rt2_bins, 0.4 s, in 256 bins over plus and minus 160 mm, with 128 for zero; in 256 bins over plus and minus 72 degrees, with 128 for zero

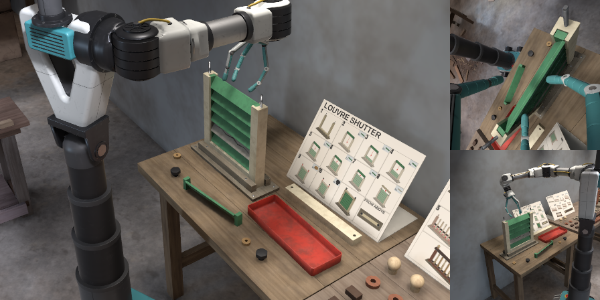R 576 -144 348, -46 20 -86, 79 -35 -50, 91, tips 0 -52 199, 45 26 199, -45 26 199. Base. Camera -870 -965 1206, 71 42 -56, 52 -86 0

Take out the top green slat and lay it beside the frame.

0 125 129 123 128 128 128 121 128 128 128 128 128 128 128 128 128 128 128 128
